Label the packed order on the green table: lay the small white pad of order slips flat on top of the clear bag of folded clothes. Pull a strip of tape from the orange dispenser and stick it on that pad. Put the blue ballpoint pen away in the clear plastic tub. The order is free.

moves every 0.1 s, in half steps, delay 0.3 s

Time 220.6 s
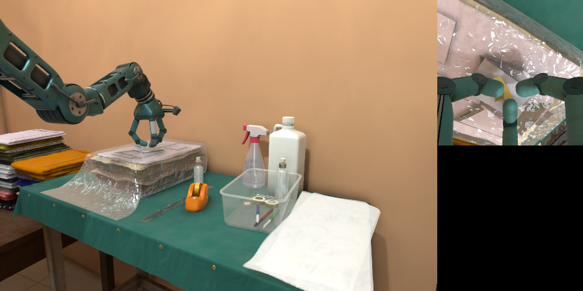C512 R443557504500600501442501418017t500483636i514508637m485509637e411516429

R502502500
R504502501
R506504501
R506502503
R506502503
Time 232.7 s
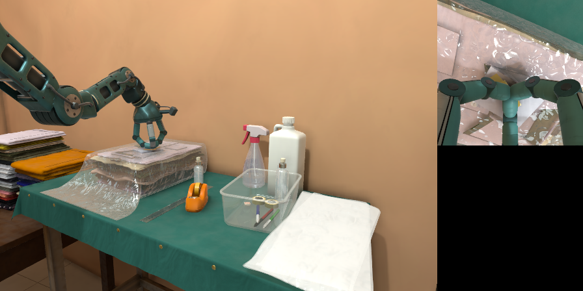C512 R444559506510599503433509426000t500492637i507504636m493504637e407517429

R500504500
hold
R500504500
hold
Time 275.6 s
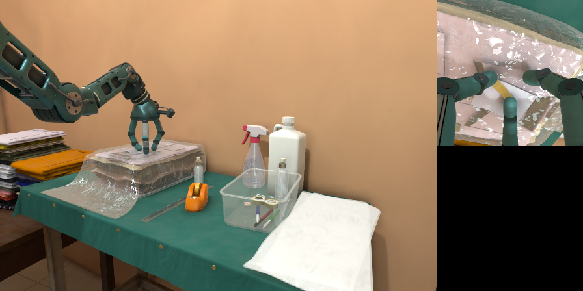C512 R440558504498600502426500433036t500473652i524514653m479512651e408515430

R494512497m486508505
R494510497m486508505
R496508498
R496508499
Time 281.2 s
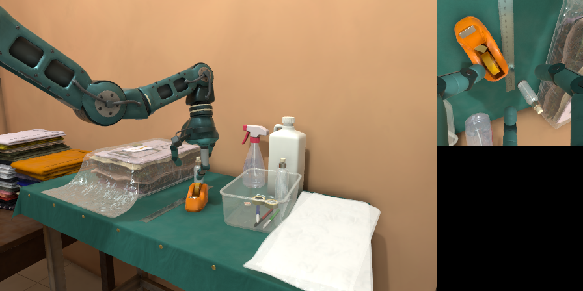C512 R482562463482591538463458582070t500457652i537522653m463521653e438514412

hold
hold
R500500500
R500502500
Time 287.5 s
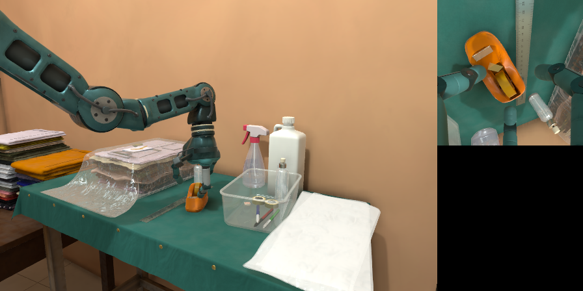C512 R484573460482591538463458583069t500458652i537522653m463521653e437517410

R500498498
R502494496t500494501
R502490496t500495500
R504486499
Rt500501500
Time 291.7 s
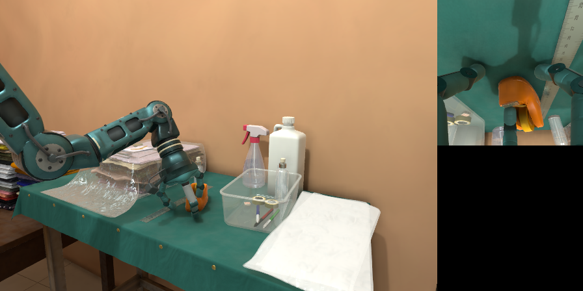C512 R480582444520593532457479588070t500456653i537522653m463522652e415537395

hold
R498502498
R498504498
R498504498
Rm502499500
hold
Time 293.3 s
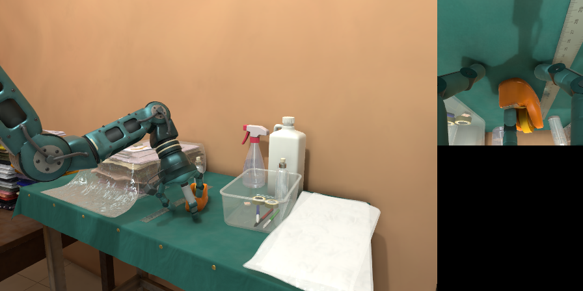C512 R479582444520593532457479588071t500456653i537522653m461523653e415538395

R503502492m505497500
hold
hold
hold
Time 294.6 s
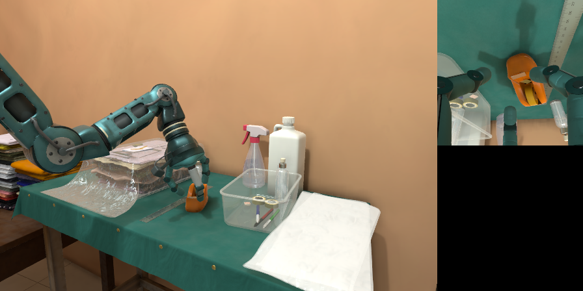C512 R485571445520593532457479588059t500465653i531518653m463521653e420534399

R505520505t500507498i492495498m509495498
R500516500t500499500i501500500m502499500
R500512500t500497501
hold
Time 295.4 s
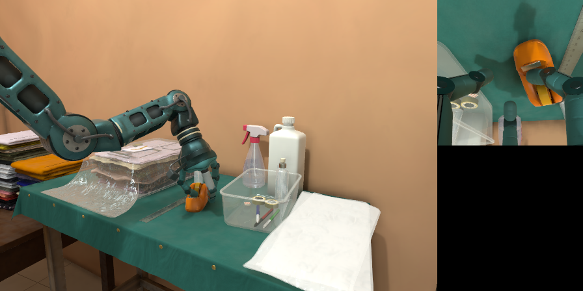C512 R491576450520593531457479588049t500467652i528516652m472516652e425530403

hold
R500502502
R498504502
Ri502501501
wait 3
Ri503502501
R500502500
R502502500i504502501
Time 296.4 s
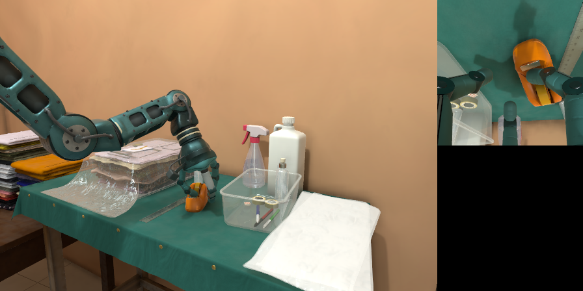C512 R491576450520593532457479588049t500467653i528516652m471517652e425530403

R506502501
R506502499
R506504499
R506504499
R506504497
R508504497
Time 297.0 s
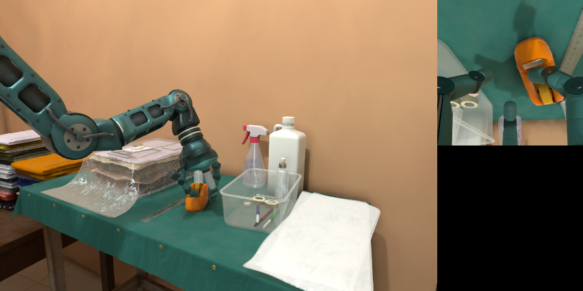C512 R492576450519593532457479588051t500467653i530517653m471517652e426529403

hold
Ri500500501
Ri499499500
hold
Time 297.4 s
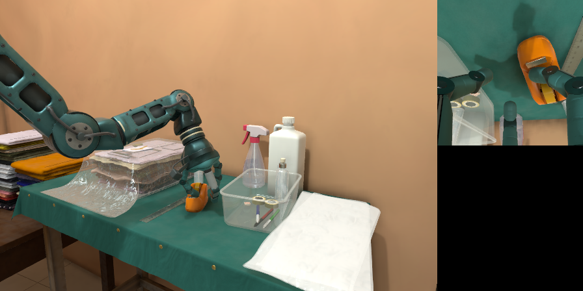C512 R493576450519593532457479588051t500467653i531518653m471517652e426529403

R502504498
Ri498499500
R504502499
R504502497
R504502497
R504500497
R506500499
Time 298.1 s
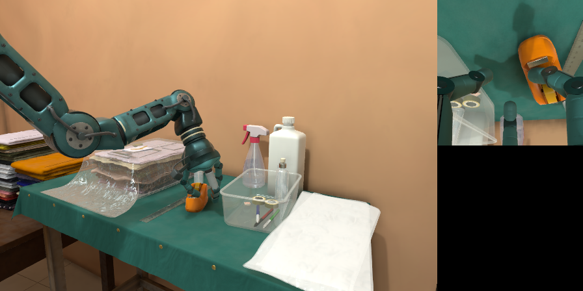C512 R493576450519593532457479588050t500467653i529517653m471517652e427528403

R506502499
R504502499
R502500498
hold
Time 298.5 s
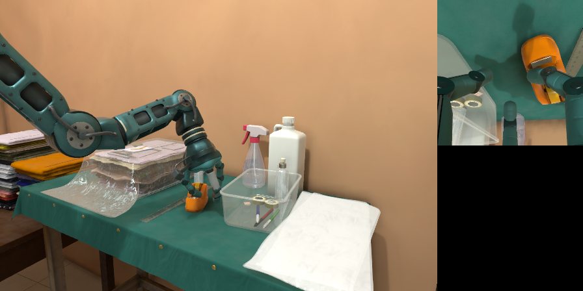C512 R494576450519593531457479588050t500467653i529517653m471517652e427528403

hold
hold
R496482501498492500500t500499500i502501500m499501500
R488466502496484499500t500493500i508505500m494504500
R479460503490466497500t500490500i510506500m491505500
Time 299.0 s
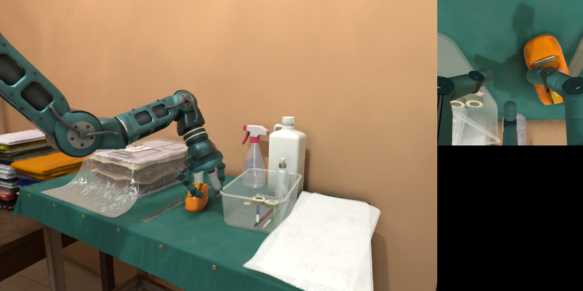C512 R495576450520593531457479588049t500467653i528516653m471517652e428528403

R473468505487452494500i507504500
R467478506485444494500
R463490507485444494500
R459500507485444494500
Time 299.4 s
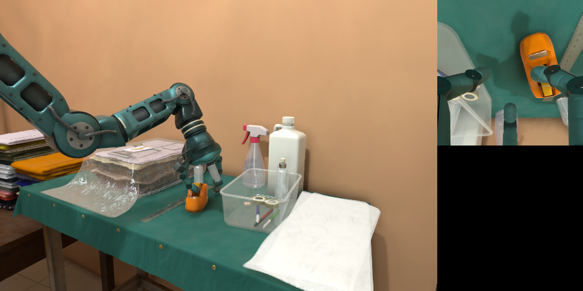C512 R493571450517594531447483583062t500460653i534520653m466519652e426529403

R459504507486444496500
R457504506486444496500
R459504507486444496500
R459508505487442494500
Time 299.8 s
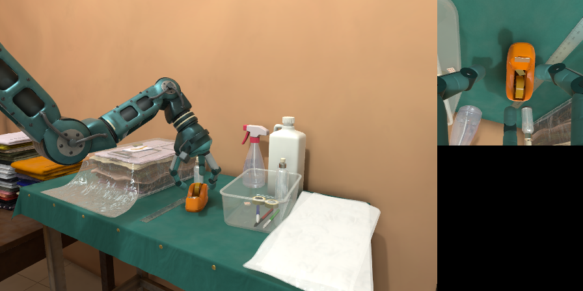C512 R485568451510596525418494557070t500457653i537522653m462522652e421532402

R461510505488446496500
R467522504492464497500
R475534505498482500500
R486534502
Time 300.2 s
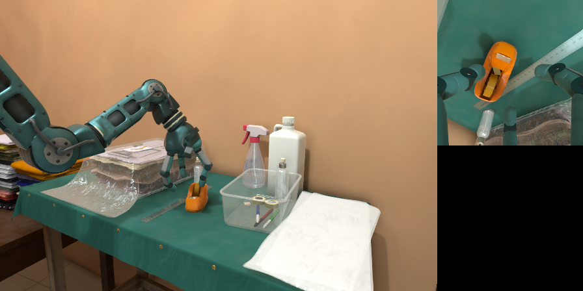C512 R476569452504598518402500520070t500457653i537522653m462522652e416536399

R496526499
R500518500
R500512500
R500506500
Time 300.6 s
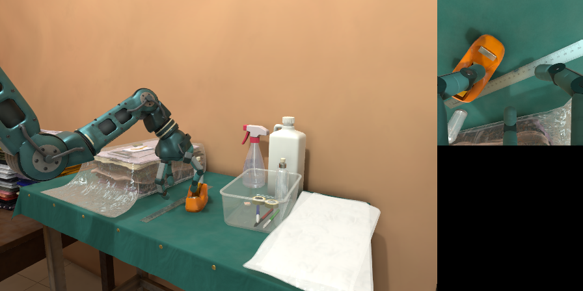C512 R471575453502599516400502503070t500457653i537522653m462522652e412538396

hold
hold
hold
hold
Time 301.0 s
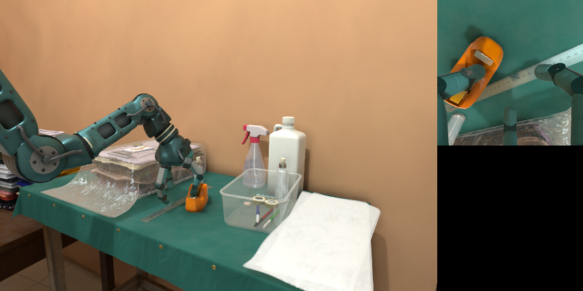C512 R471577453502599516400502503070t500457653i537522653m462522652e411538396

R500502500
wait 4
R500502500
hold
hold
hold
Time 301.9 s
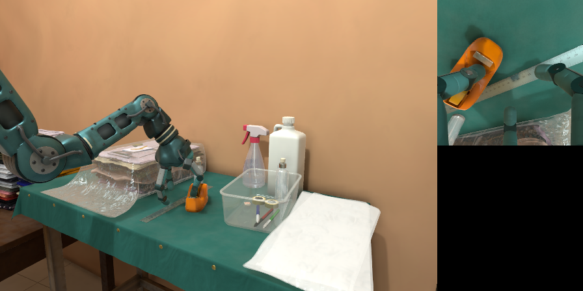C512 R471578453502599516400502503070t500457653i537522653m462522652e411539396

R500502500
hold
hold
hold
R500502500
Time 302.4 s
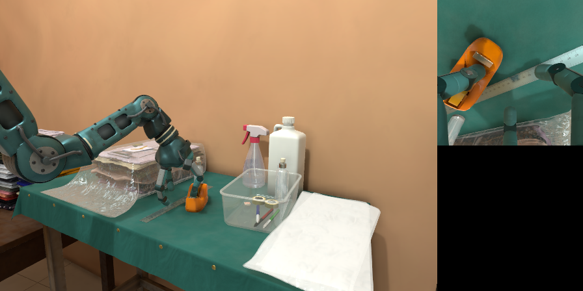C512 R471578453502599516400502503070t500457653i537522653m462522652e411539396

hold
hold
R500502500
hold
R504502499
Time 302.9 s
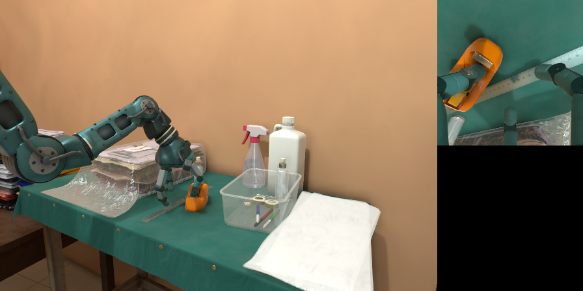C512 R471578453502599516400502503070t500457653i537522653m462522652e411539395

R506502499
R508502499
R508502499
R508500497
R510500497t500496501
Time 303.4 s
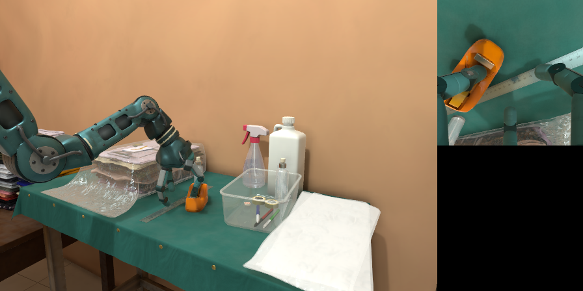C512 R472578453502599516400502503069t500459652i537522653m462522652e411539395

R510500499t500495501
Rt500494501
R504502501t500494501
Rt500494501
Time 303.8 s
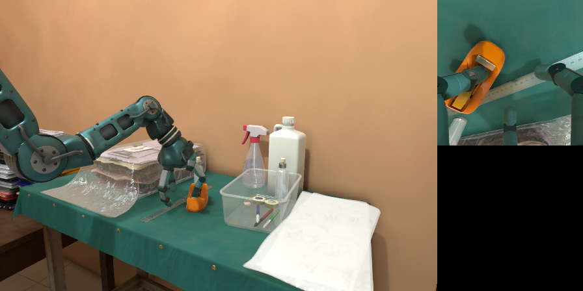C512 R473578452502599516400502503068t500460652i537522653m462522652e412538396

hold
hold
Rt500494500
R500500502
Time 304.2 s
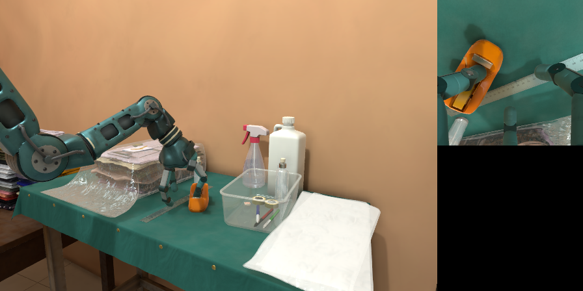C512 R474578452502599516400502503069t500458652i537522653m462522652e413538396

R494500501
R490496503t500496501
R488490500t500498501
R490486501t500503500
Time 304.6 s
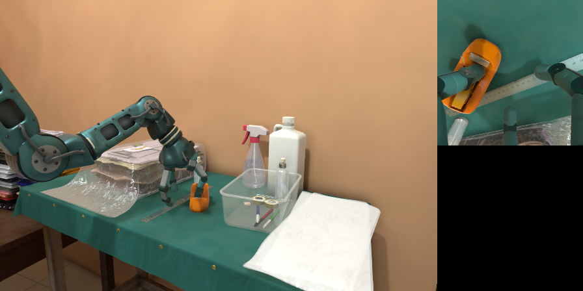C512 R474578452502599516400502503071t500455652i537522653m462522652e413538396

R494492499t500505500
hold
Rt500502500
hold
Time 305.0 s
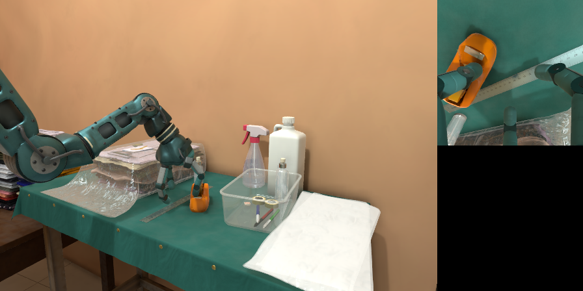C512 R471577453502599516400502503072t500454653i537522653m462522652e412538396

R502500496502494500500
R507500491504484501500
R512500485508476501500
R514500486510472501500
R512498487508474501500
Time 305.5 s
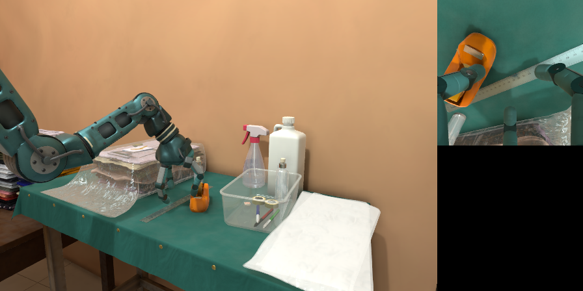C512 R472577452502599516400502502070t500457653i537522653m462522652e412539395

R510500487506478501500
R509502491506484501500
R509506495
R506508499
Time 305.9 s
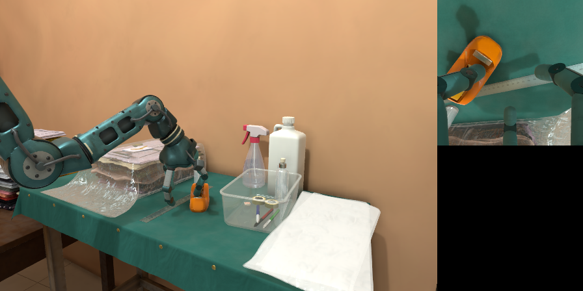C512 R474576450498598522401501484070t500457653i537522653m462522652e412540391

hold
R502502500
hold
hold
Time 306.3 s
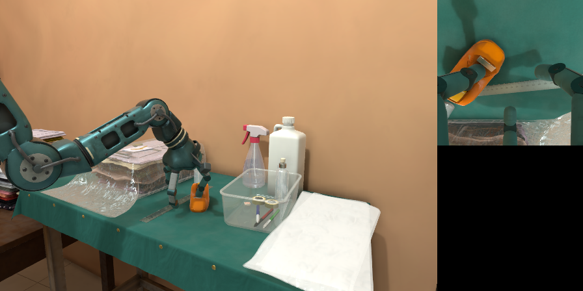C512 R475577449496597524403501477070t500457653i537522653m462522652e413540389

R500502498
R498502498t500499499
hold
R500500498
R502500498
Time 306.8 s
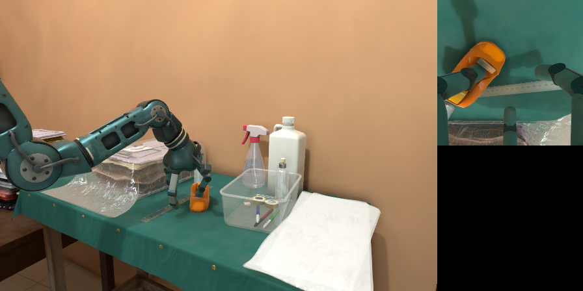C512 R476578448496597524403501477070t500457653i537522653m462522652e413540389

R504500499t500500501
R506500501
R506500501
R506500501
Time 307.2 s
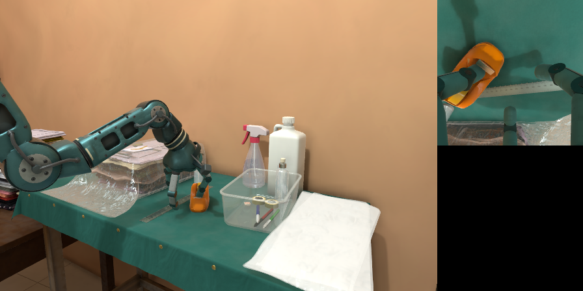C512 R476578448496597524403501477070t500456652i537522653m462522652e413540389

R506502501
hold
Rt500497500
Rt500496500
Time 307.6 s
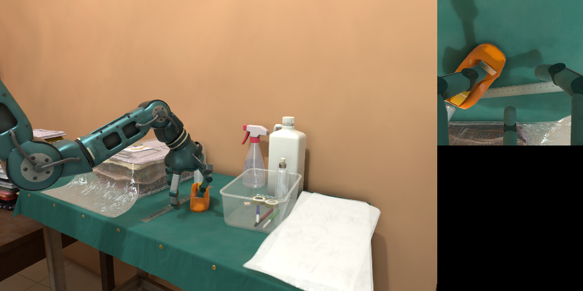C512 R477578448496597524403501477069t500458652i537522653m462522652e413540389

hold
R500498500t500493501i502501500m498501500
R494490499498504500500t500487501i507504500m493504500
R488482502499512496500t500480500i511507500m489506500
R485482508497522492500t500475498i514508500m486508500
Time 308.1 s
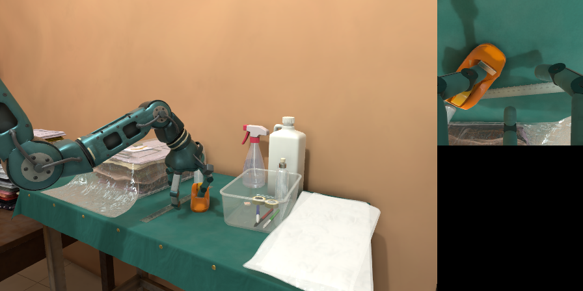C512 R477578448496597524403502477069t500458652i537522653m462522652e414540389

R484488512495528489500t500489499i511507500m489507500
R488494517493532489500t500499500
R491500519491532489500
R493502521489534491500
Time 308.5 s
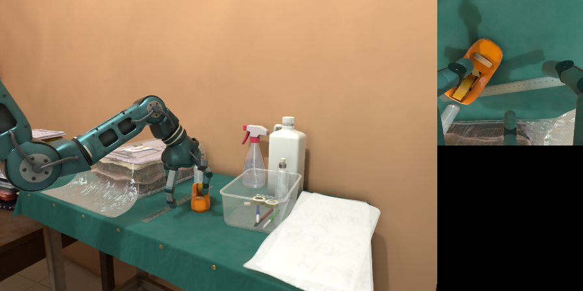C512 R475575449501597523401504485099t500437652i548528653m452528653e412540390

R493502523487534492500
R493502523486534496500t500501500
R493504523488532498500
R493504521488532500500
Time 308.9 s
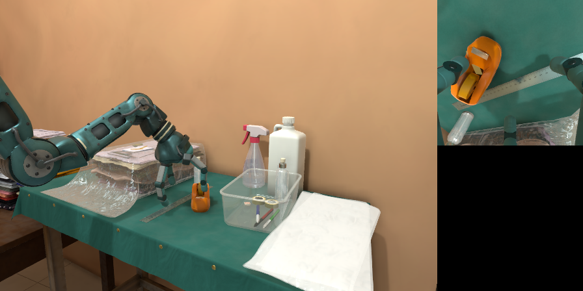C512 R474575452512598516401511507110t500436652i554531653m446531653e409539395

R493506519488532500500
R496506518490532503500
R498510512491528505500
R499508506496516503500
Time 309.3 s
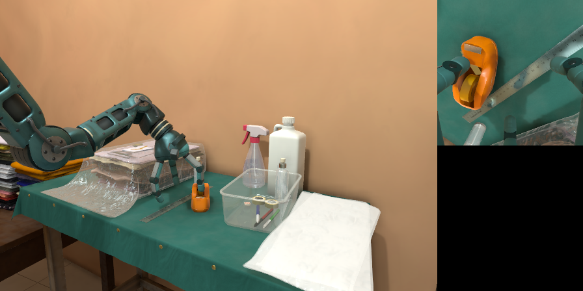C512 R472576456517599504406515529109t500437652i554531653m446531653e411535405

R500504502498506502500
hold
hold
R500480498504496501500
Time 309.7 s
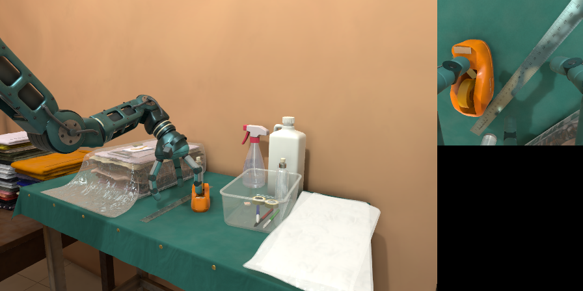C512 R472577459514599495412515546109t500437652i554531653m446531653e414528413

R502462496508490499500
R515462490514482500500
R531474482516476504500
R544488475517472510500
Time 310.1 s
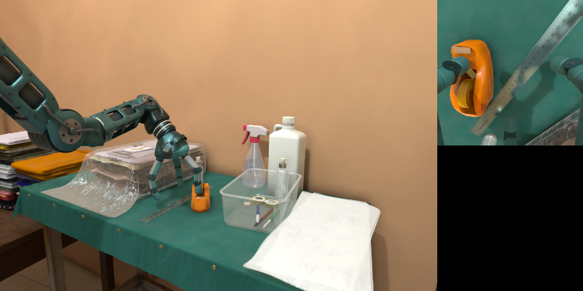C512 R472576459514599495412515545109t500437652i554531653m446531653e414529413

R546502476515472512500
R535526480511480509500
R520542488505490505500
R506546497
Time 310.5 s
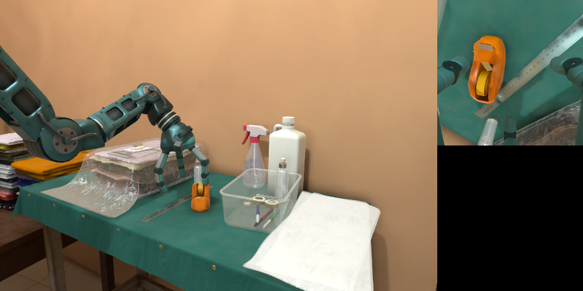C512 R477570456511599508406508532109t500437652i554531653m445531653e416532406

R502542500
R500532500
R500522500
R500512500502506500500
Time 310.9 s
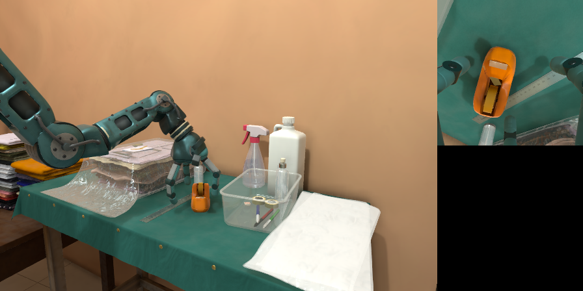C512 R482577453505599513403502523109t500437652i554531653m446531653e418533402

R498504502502512500500
R496500503502516500500
R495498505504518501500
R496500503504520502500
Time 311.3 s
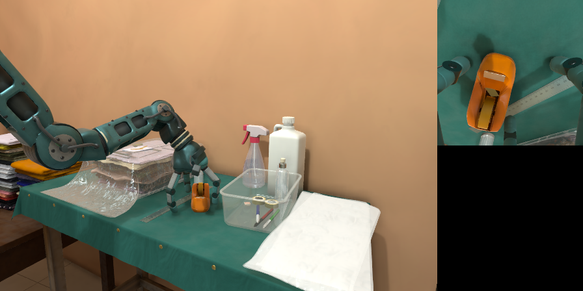C512 R482582453506599513403502525109t500437652i554531653m446531653e418534401

R498500504504520502500
R498500504504520502500
R498500504504518502500
R497500506504518502500
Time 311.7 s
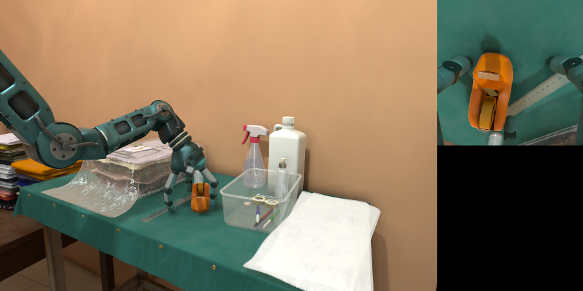C512 R481582454507599515407501537109t500437652i554531653m446531653e418533402

R497500506504520502500
R499498504504520502500
R498500504504520502500
R498500504504518502500
